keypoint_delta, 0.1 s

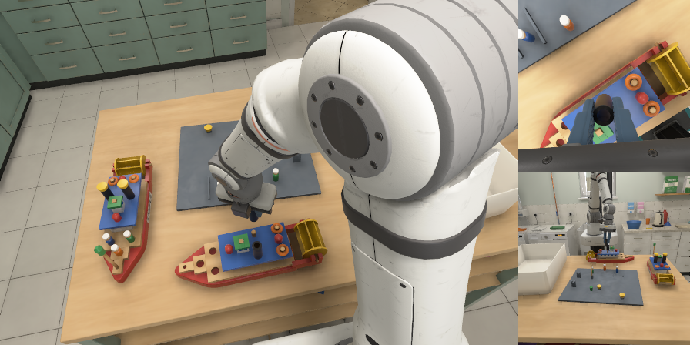R -42 627 376, 7 98 19, 95 0 -32, 20. Base. Camera 796, -4 79 61, 100 5 0

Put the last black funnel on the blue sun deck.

R497526486519500493481500506 B500500500
